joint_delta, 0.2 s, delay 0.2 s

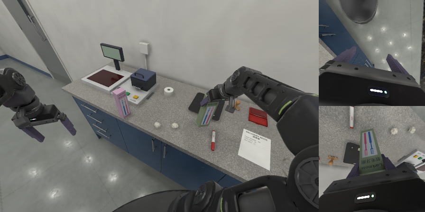R joints 48 -20 22 116 2 46 -25, 448 -399 222, 50 -5 -87, 11 99 1, 62. L joints -66 6 -72 96 -15 81 -4, 444 312 218, 0 0 -100, 0 100 0, 110. Torso joints 566. Camera 50 -21 669, 69 -19 -69, -26 -96 0

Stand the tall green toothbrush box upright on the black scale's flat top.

R578651601335325509741497 L500501500500501500499500
